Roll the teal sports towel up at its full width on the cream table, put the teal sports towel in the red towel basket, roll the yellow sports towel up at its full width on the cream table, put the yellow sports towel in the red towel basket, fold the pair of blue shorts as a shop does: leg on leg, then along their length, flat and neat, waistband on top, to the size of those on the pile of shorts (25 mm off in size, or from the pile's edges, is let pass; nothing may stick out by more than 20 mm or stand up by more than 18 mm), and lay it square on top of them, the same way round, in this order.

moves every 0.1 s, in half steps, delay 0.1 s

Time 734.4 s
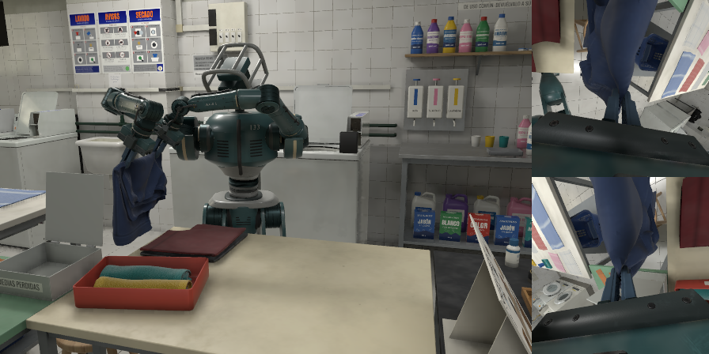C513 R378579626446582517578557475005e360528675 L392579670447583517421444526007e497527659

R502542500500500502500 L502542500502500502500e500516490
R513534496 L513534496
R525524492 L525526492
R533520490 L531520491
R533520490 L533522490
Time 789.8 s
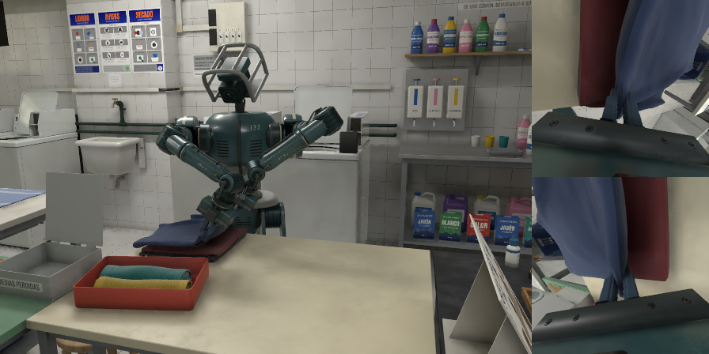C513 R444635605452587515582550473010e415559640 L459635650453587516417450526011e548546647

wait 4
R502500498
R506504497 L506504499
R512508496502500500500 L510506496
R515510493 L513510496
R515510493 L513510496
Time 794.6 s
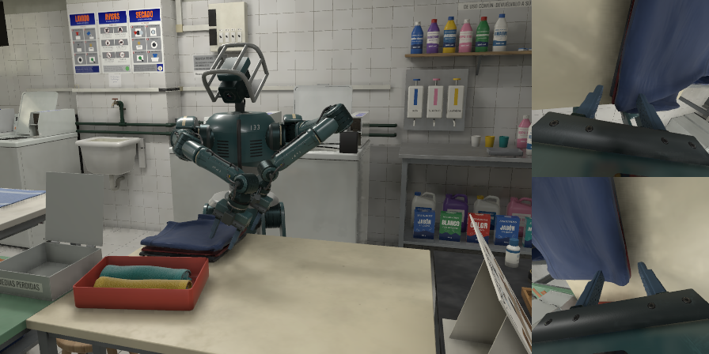C513 R460636599460591513586542473063e428564641 L473636645460591512414458528063e557544651

R502460500497500492500 L502458500499500494500
R498458498497502492507 L500458502499500492505
R486460498497500492500e465462500 L491462510499500492500e483462509
R467466499499500492504e448458503 L483464519497500492504
R456466501498500490500 L478466524497500492500
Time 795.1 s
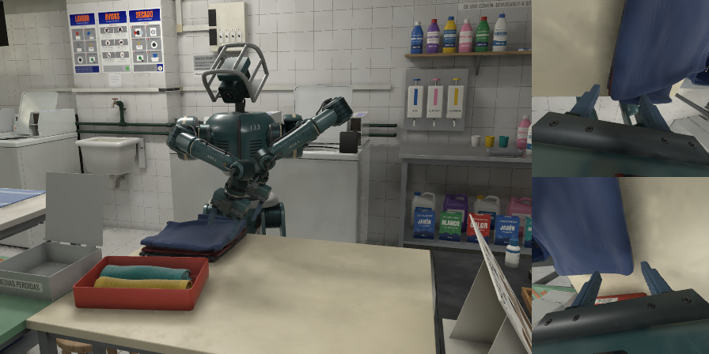C513 R459627599465593511589537472070e422558641 L473627646465593511411463528070e556537653

R455466499496500490504 L476466524499500494505
R457466499496500490500 L478466524499500494500
R457468499498500490505 L478466524499502494504
R455466499498500490500 L478466524497502494500
R457466499497500492504 L478466524499500492504
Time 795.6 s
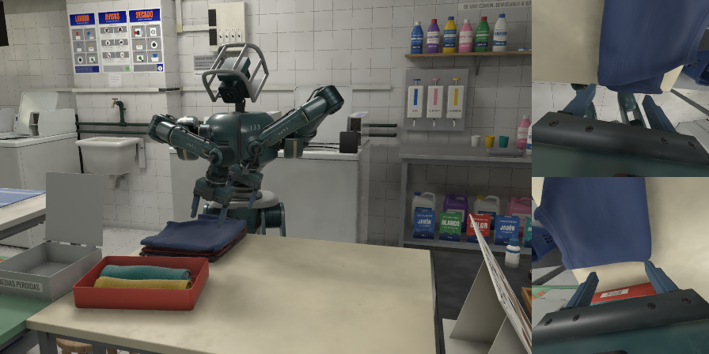C513 R448618599473596509591528471083e405549642 L467618652471595509409469529083e549528655

R458466501497500492500 L478466524499500492500
R458466501498500490504e448476519 L478466524499500494505e470468515
R455468499498500490500 L478466524497500494500e472468517
R455466499496500490505 L478466524497500494504e472472517
R457466499496500490500 L480466524499500492500
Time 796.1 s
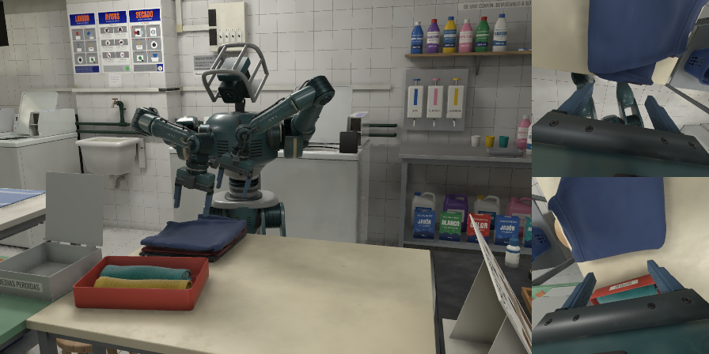C513 R435609598482598506594519470095e389543648 L461608659477597507408476530095e540519659

R457466499497500492504 L478466524499500494504
R457468499499500492500 L478466524499500494500
R459468499499500492500 L479468522499500494500
R474480500499500494500 L486480514
R490492500 L495492507500500498500
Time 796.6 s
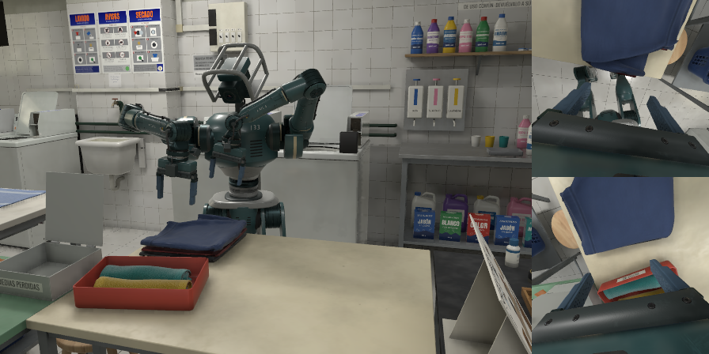C513 R424600598490599504595511470100e378541653 L456600665483598506406482530100e534514663

L502500500
hold
hold
hold
L489518498500500498490
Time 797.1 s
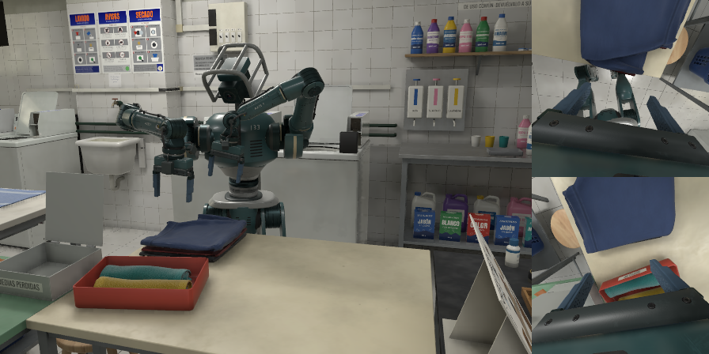C513 R424600598490599503595511470100e378541653 L456599665483598506406482530100e534514663

L479536495497500496480
L473546494497500494500e444506491
L473544494497500494483e444508491
L475544494499500494500e446512491
L475544494499500494489
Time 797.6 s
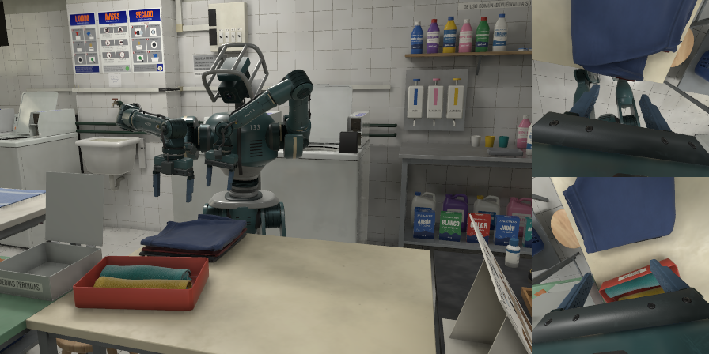C513 R424600598490599503595511470100e378541653 L450609664487599504406487530070e524516661

L475544494497500494500
L475544494497500494489
L475544496497500494500
L475544494497500494489
L475544494
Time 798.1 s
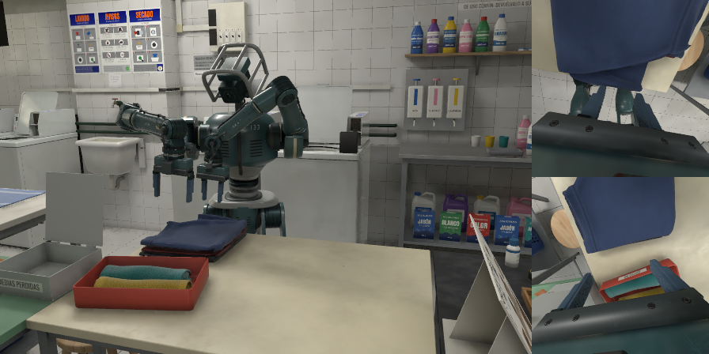C513 R424600598490599504595511470100e378541653 L444620663493600502405493530046e510521658

L475544496499500496488
L475544496499500494500e463544484
L475544494497500494488e468552479
L475544494497500494500e472554480
L477542494497500494500e473552484
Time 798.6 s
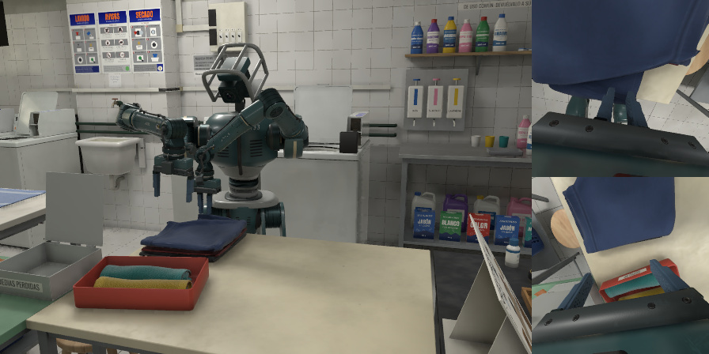C513 R424600598490599503595511470100e378541653 L437632661498600501405497531020e499531655

L485526496e482534491
hold
L500500500
hold
hold
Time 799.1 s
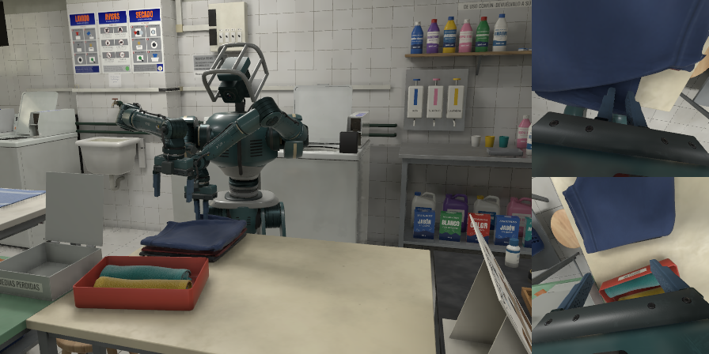C513 R424600598490599503595511470100e378541652 L434636661500600500405500531020e496538653

L500502500e501508496
L500506500e505514491
L500508500e505518491
L500508500e505518491
L500508500e505518491
L500508500e505518491
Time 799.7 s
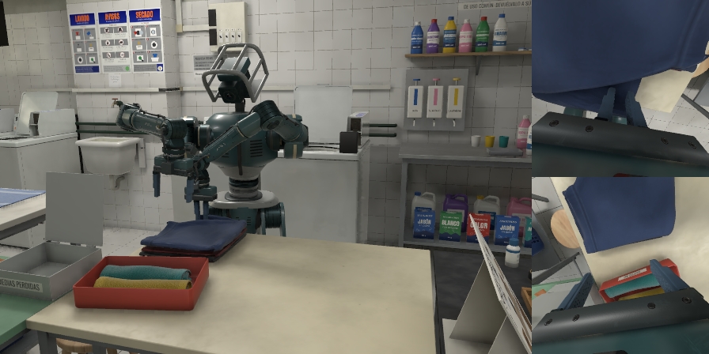C513 R424600598490599504595511470100e378541653 L434638661500600500405500531020e497541651

L502508500e505518491
L500508500e505518491
L500508500e505518491
L500508500e505522491
L500508500e505518493
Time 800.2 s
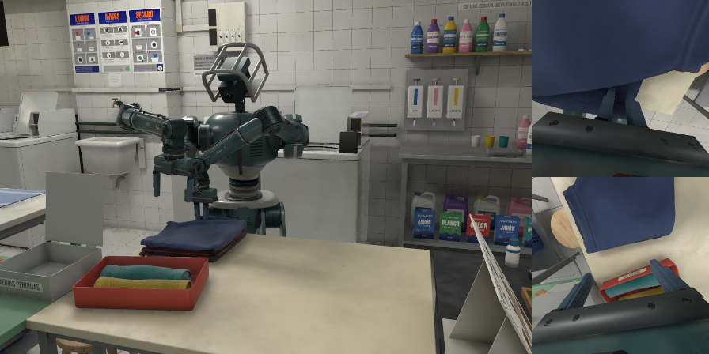C513 R424600598490599503595511470100e378541652 L434640661500600500405500531020e498546649

L500508500e505518493
L500498500e498494502
Le497488505
hold
hold
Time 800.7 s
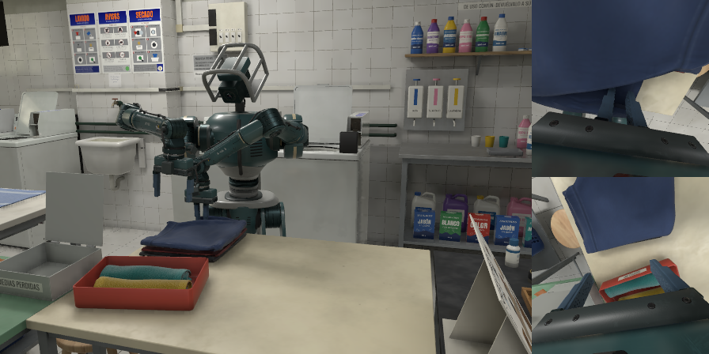C513 R424600598490599503595511470100e378541652 L434640661500600500405500531020e498547648

hold
hold
L503502504e503510495
L504502510e505510495
L504502512502498498500e503512495
L504500512e505512495
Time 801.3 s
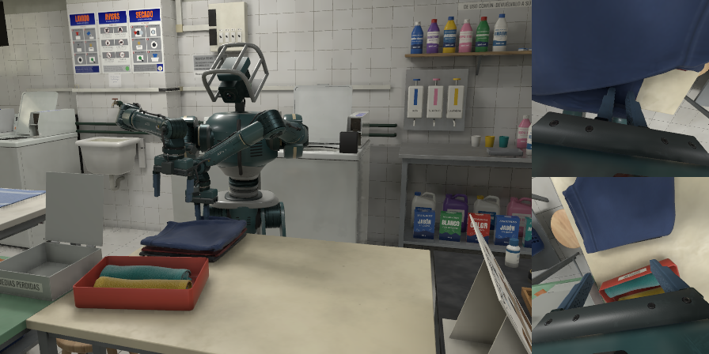C513 R424600598490599503595511470100e378541652 L435640662500600500405500531020e499548648

L504500512e505510495
L506502511
L504502512
L504502512
L504500512
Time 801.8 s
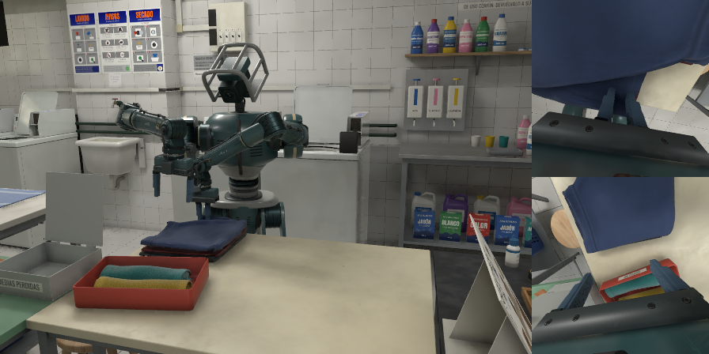C513 R424600598490599503595511470100e378541652 L436640665500600500405500530020e500550647

L504500512
L504500512
L504502510e507510495
L503502506
hold
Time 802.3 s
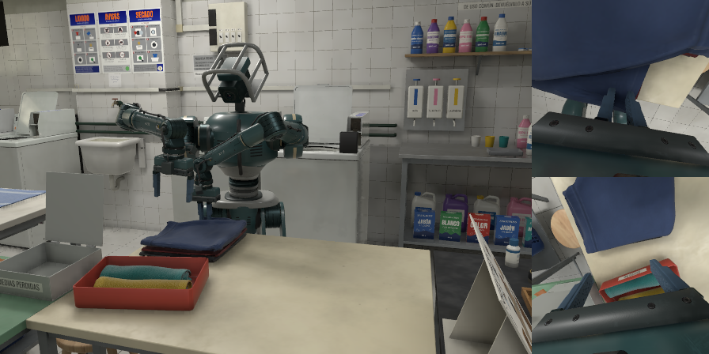C513 R424600598490599503595511470100e378541652 L437641667501600500405500530020e500550647

hold
hold
L500484500500500500505
L500468500500500500510
L500460500
L500460498500500500505
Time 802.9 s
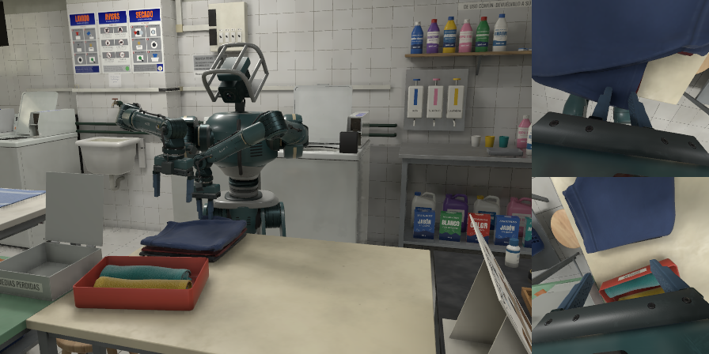C513 R424600598490599503595511470100e378541652 L437636667501600500405500530030e501549647

L500460498
L504462497500502502506
L516470487499512506500
L532478474498520511505
L541484469498526512500
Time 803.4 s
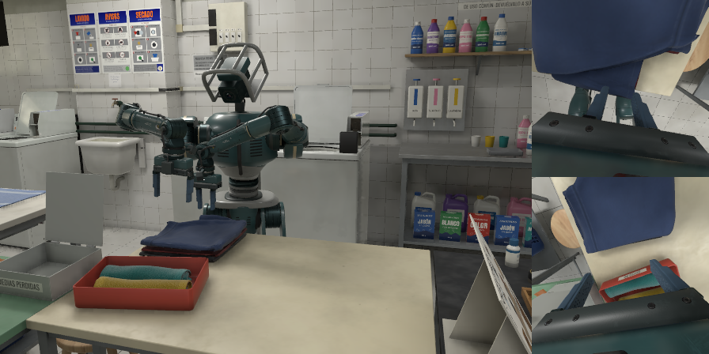C513 R424600598490599503595511470100e378541652 L439627665497600500406498535045e506545647

L541484469498526514506
L540484471500526514500e578498493
L542484471500526512505
L541484469498528512500
L541484469498528512506
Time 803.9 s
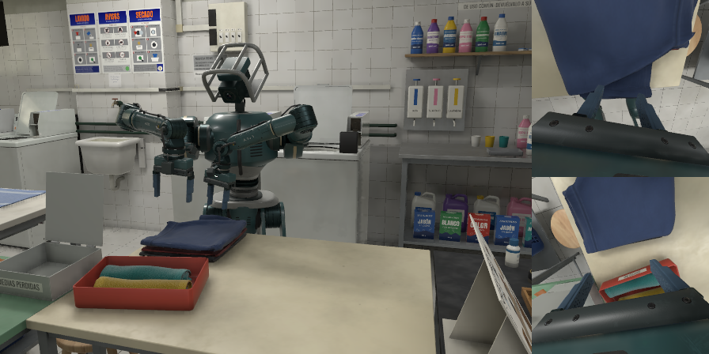C513 R424600598490599503595511470100e378541653 L450623657485599501418487556057e526544644

L542484471498526512500
L542484471500526512506
L542484471500526514500
L542484471498526514505
L542484471498526512500
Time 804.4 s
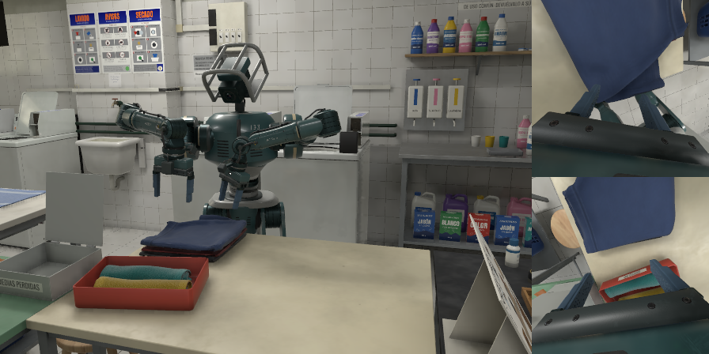C513 R424600598490599503595511470100e378541653 L462618649472596506439478576075e551550647

L542484471498528512506
L542484471498528512500
L542486471498526514504e553518524
L539498467495526517500
L537512465491526520504
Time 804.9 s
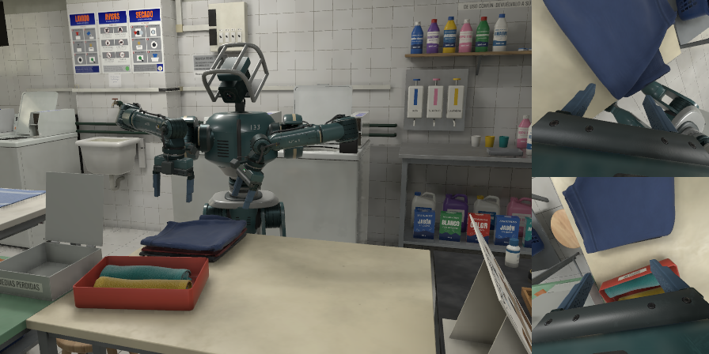C513 R424600598490599503595511470100e378541653 L471614642463592511459473587085e563554651

L535520466487526520500
L535520464487524522504
L535518464487524522500
L535518464487526522505
L535518466487526522500
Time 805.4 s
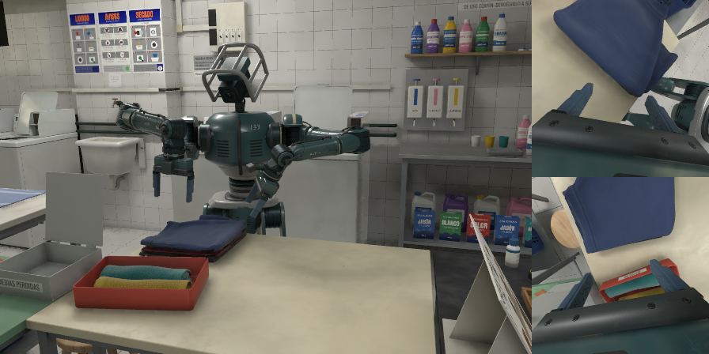C513 R424600598490599503595511470100e378541653 L480619633448585512485477596096e576565658

L535518466487526522504
L537520467487526522500
L537518467486524523504
L537518467487524522500
L535518468488526524505
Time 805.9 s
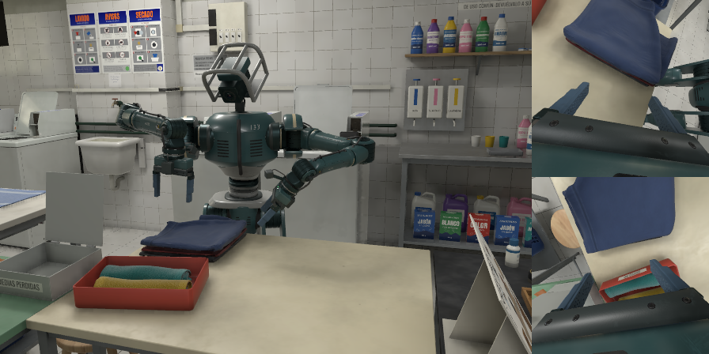C513 R424600598490599503595511470100e378541653 L490623624435574516511488599106e582575664

L535518468488526524500
L533518468487524522500
L523524478492516515500
L510530488498506511500e493516497
L505532495501500508500
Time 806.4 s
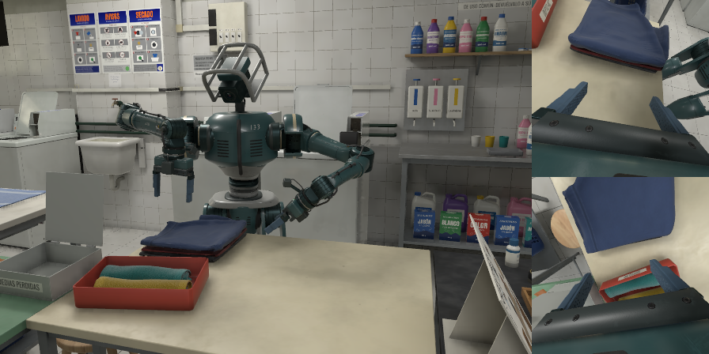C513 R424600598490599503595511470100e378541652 L497630616425562524531500595110e580584665

L505532495503500506500
L505532495503500506500
L505530495501500506500
L504518497501500504500
hold
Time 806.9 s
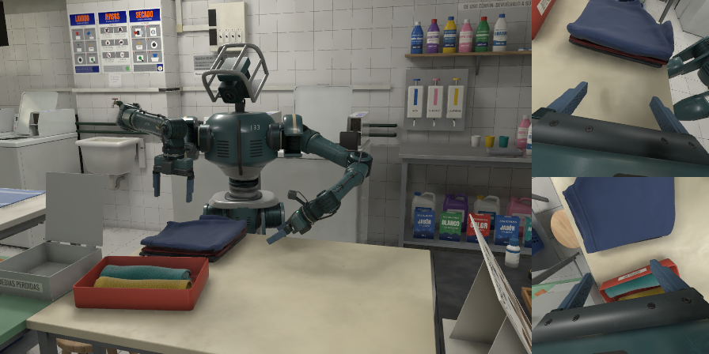C513 R424600598490599503595511470100e378541653 L499637615422558525531500595110e579588665

hold
L500502500
R498502502500500500491
R495512519
R490524536500500498487
R487530545499500496500
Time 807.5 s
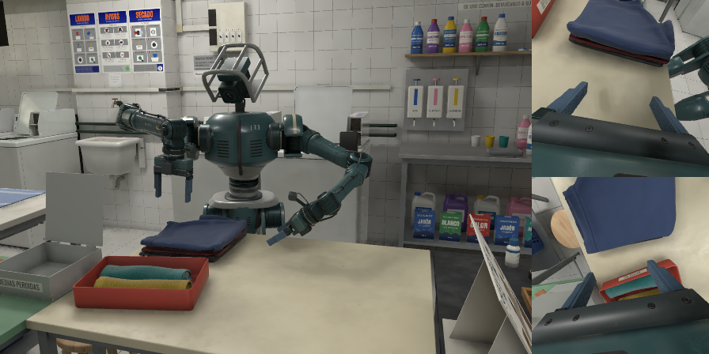C513 R423601599490599504595511470091e377541653 L499637615422558525531500595110e579589665

R487530547499500496491
R487530547e462504525
R486528547500500498491e463504524
R487528547499500496500e462506527
R487530547499502496491
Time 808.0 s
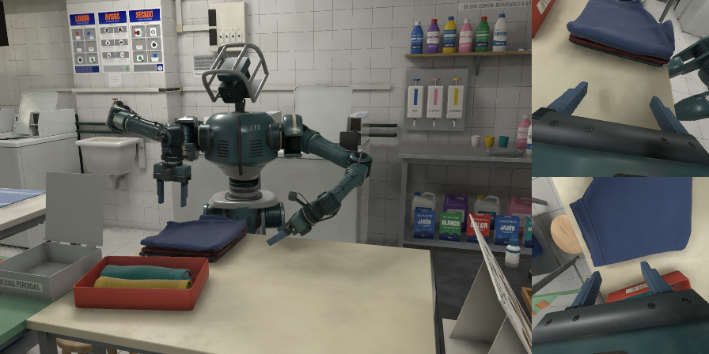C513 R419609613493600502595508470065e364544660 L499637615422558525531500595110e579589665

R487530545
R487530545500500498491
R486530547
R486530547499500496491
R487528547
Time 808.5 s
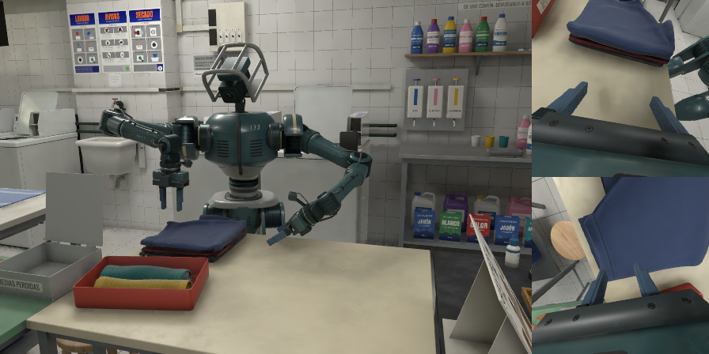C513 R416616623495600502595505470047e358547665 L499637615422558525531500595110e579589665

R487530547500500498490
R487530545500500498500e476508526
R487530545499500496490e476510528
R487528547
R486530547500500498491
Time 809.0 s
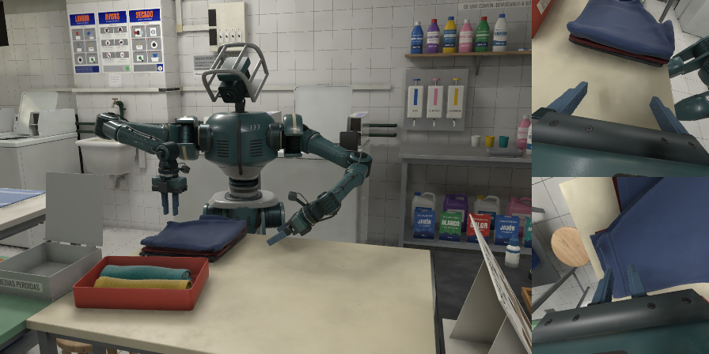C513 R413624635498600501595502470021e350550673 L499637615422558525531500595110e579589665

R486530547500500498500
R489528542500500498500
R492516528500500498500
R498506511
hold
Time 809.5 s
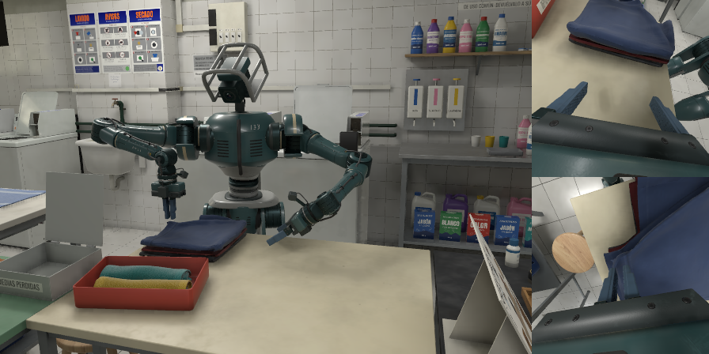C513 R409630646500600500595500470012e345555680 L499637615422558525531500595110e579589665

hold
hold
R498508502
R498518502
R499524504
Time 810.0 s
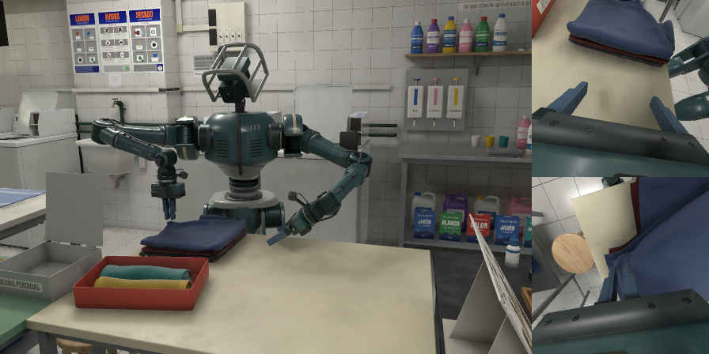C513 R409631646500600500595500470012e344555680 L499637615422558525531500595110e579589665

R499522504
R499522504
R498520502
R498514502
hold
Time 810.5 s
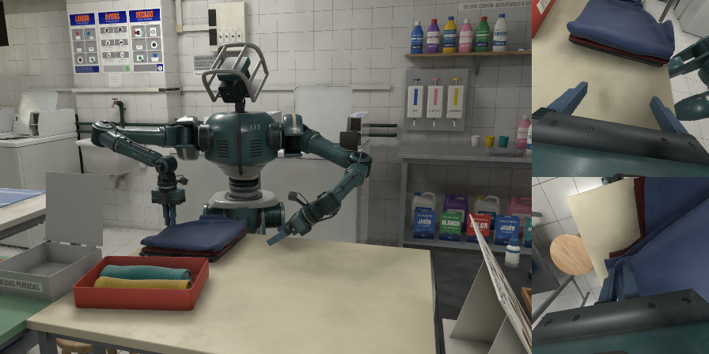C513 R409637647500600500595500470012e344558679 L499637615422558525531500595110e579589665

R500500500
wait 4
R500504500
R500508500500502502500
R500510500e499508496
R500508500e500512498
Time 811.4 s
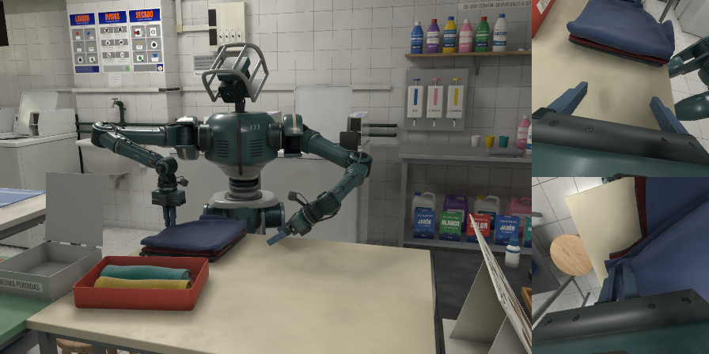C513 R409638647500600500595500469012e345558679 L499637615422558525531500595110e579589665

R500508500e498512500
R500508500
R500508500
R500510500
R500510500
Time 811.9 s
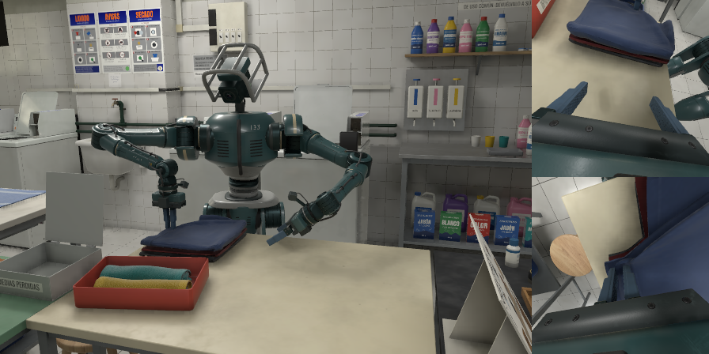C513 R409640647500600500595500469012e345560679 L499637615422558525531500595110e579589665

R500512500
R500514500
R500500500
hold
hold
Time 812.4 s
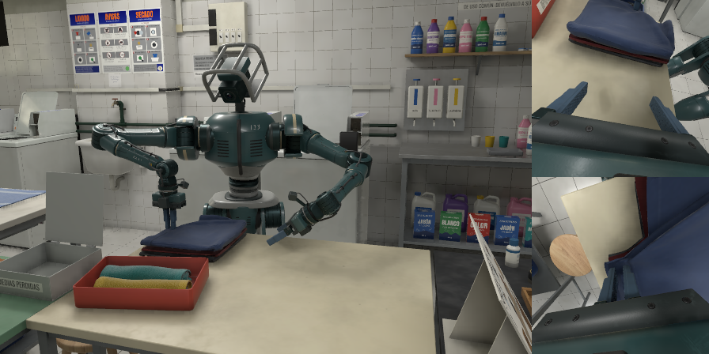C513 R409640647500600500595500469012e345561678 L499637615422558525531500595110e579589665

hold
hold
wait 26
R500492500
R500482500
R500476500
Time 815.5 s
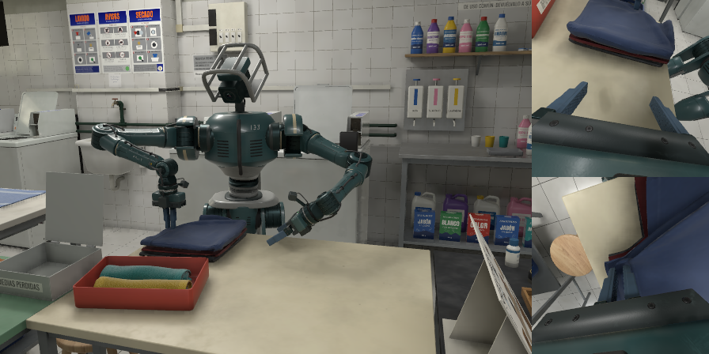C513 R409639647500600500595501469012e345560678 L499637615422558525531500595110e579589665

R500476500500498500500
R500476500
R500476500
R500476500
R500476500
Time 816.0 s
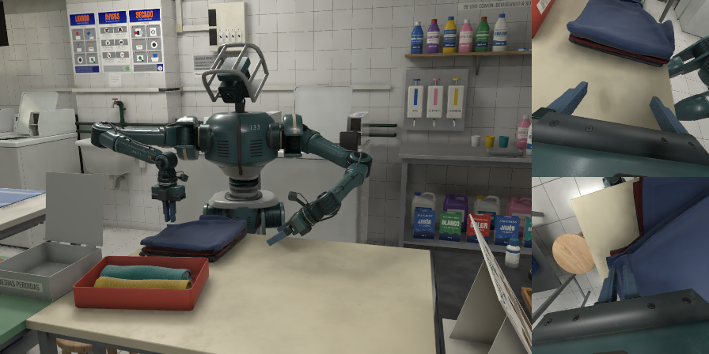C513 R409633647499600500595501470012e344559680 L499637615422558525531500595110e579589665

R502476500502500498500
R500476500
R500486500
hold
hold
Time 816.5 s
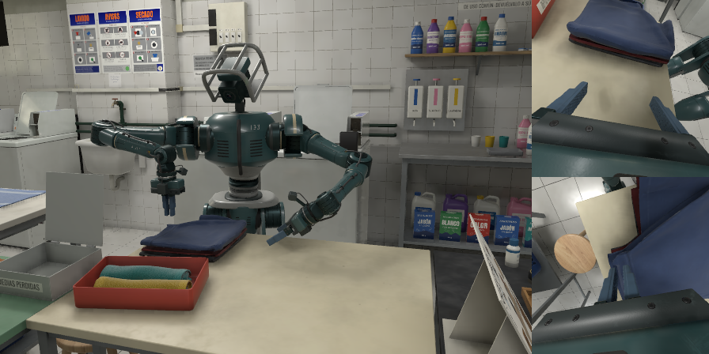C513 R409628647500600501595500470012e343557682 L499637615422558525531500595110e579589665

R500500500
R502500502500500500506 L502500500
R518502511 L508500497
R536504520498502500506 L517500493
R545504527498504500500e525486465 L521500490
R545504527500504500505 L521500490
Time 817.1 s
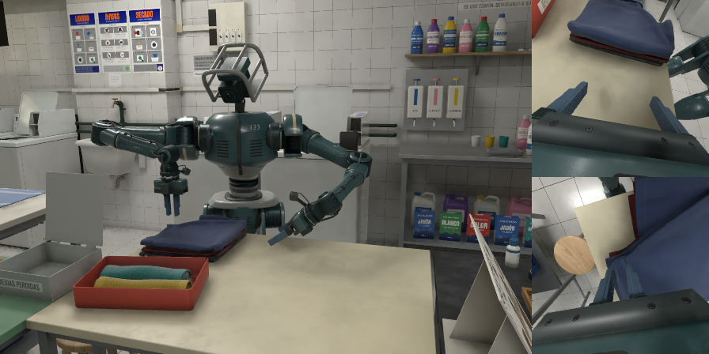C513 R413628649500600500595500469023e345557679 L500637614422558525531500595110e579589665

R545504527500504500500 L521500492
R545506527500504500505 L521500492
R545506529 L521500492
R545504527500504500506 L521500490
R545504527500504500500 L521500490
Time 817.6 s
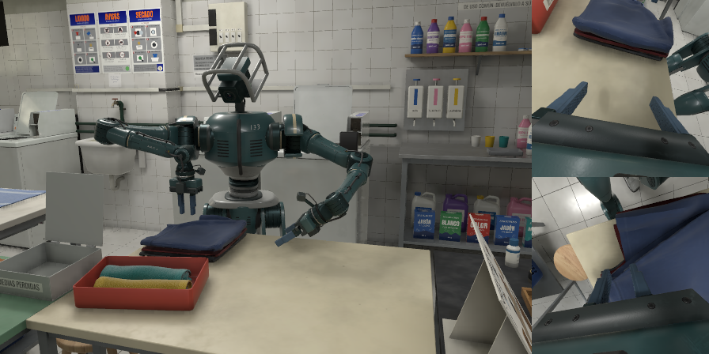C513 R424629657500600500594500466033e352554669 L506637612422558525531500595110e579588665

R545504527500504500505 L519500493
R545504527 L519500493
R547504527500504500505 L521500492
R545506529e556492458 L521500490
R543506525500504500500 L519500491
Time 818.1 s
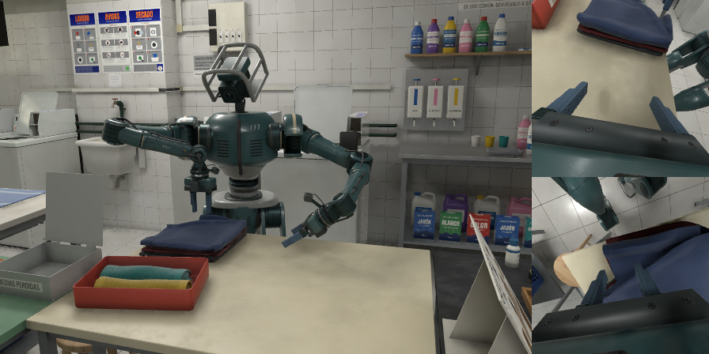C513 R436630664500600500593500463050e364553658 L511637610422558525531500595110e579588665

R527512516 L511500494
R509520507
R500524500500500500500 L500500500
R498524498
R500524500
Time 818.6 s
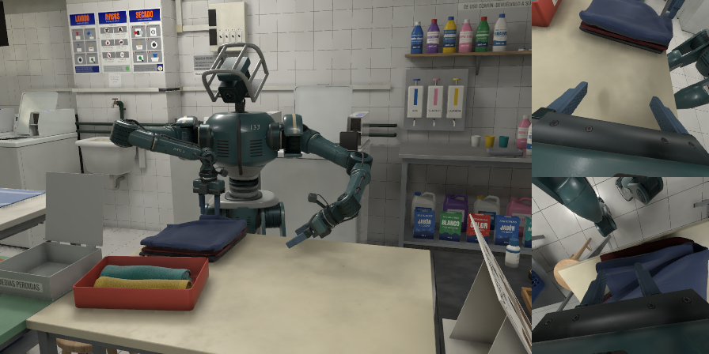C513 R442634668500600500592500461050e372555652 L514637609422558525531500595110e579588665

R500522500
R500514500
R498506500
hold
R500500500
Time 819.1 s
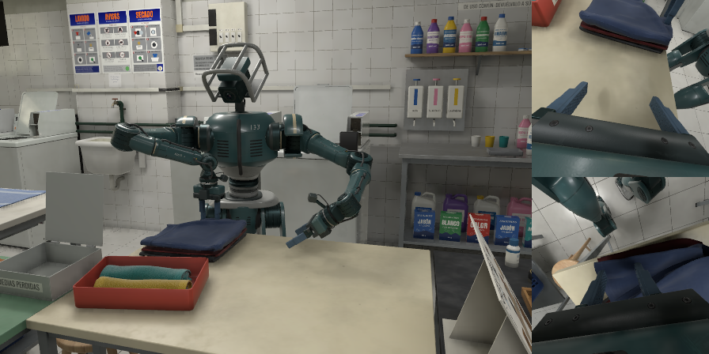C513 R442639668500600500592500461050e373557651 L514637609422558525531500595110e579588665

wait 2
R500504500
R500508500
R500510500
R500510500
R500510500
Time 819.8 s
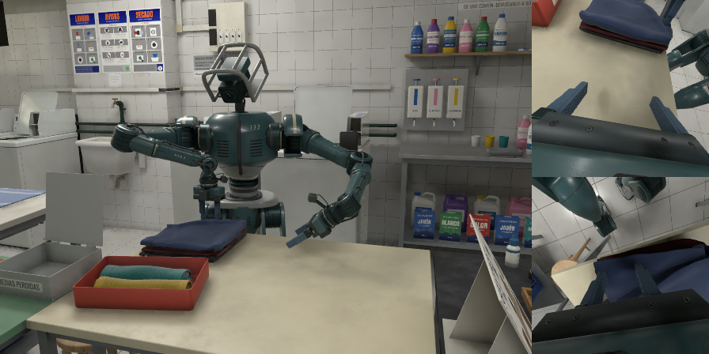C513 R442640668500600500592500461050e373559650 L514637609422558525531500595110e579588665

R500512500
R500512500
R498514500
R500500500
hold
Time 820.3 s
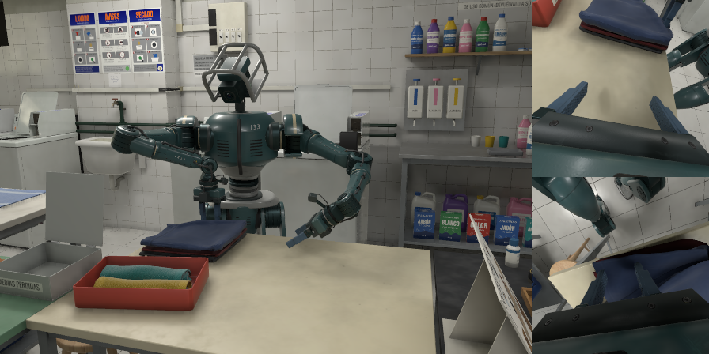C513 R442641668501600499592499461049e373559650 L514637609422558525531500595110e579588665

hold
hold
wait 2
R498502500
hold
hold
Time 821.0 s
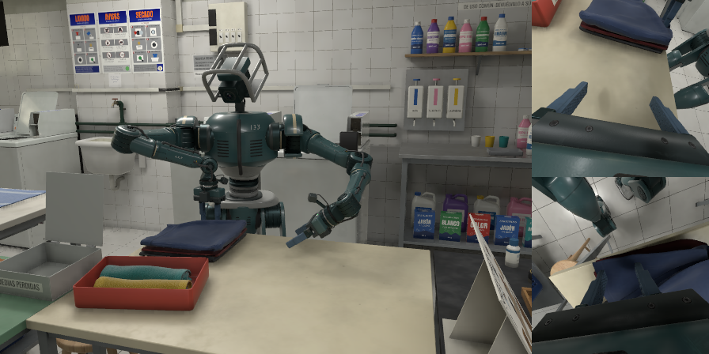C513 R442641668500600500592500461049e373559650 L514637609422558525531500595110e579588665

R500500500
R500488500
R500476500
R500468500
R500468502
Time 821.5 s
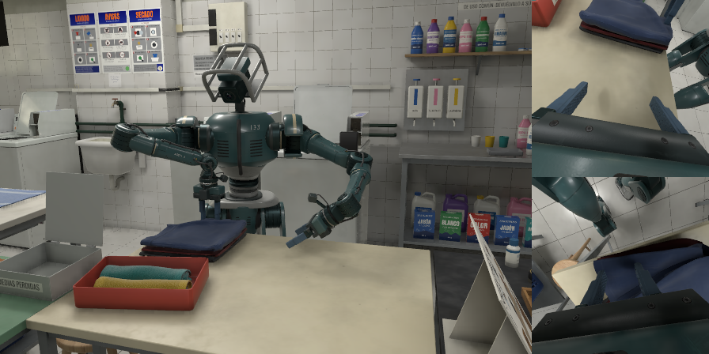C513 R442638668500600500592500461050e373558651 L514637609422558525531500595110e579588665

R498468502
R500470498502498500511
R508482485502488500500
R515494471500478500519
R520500464500472500500
